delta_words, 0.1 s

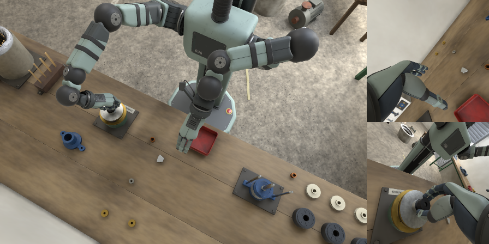R -272 877 425, 0 100 0, 93 0 36, 30, tips 13 18 104, 21 60 105, 6 62 105, -8 36 47. L 33 750 261, 0 100 0, 47 0 88, 81, tips 13 10 103, 18 -89 104, 3 -89 105, -11 -90 102. Base. Camera 994, 3 92 38, 100 -3 0

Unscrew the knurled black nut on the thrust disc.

R up 1 away 1 cw 28 open 8t500495500i499504500m500504500r500498504 L right 0 tipaway 0 B500500500
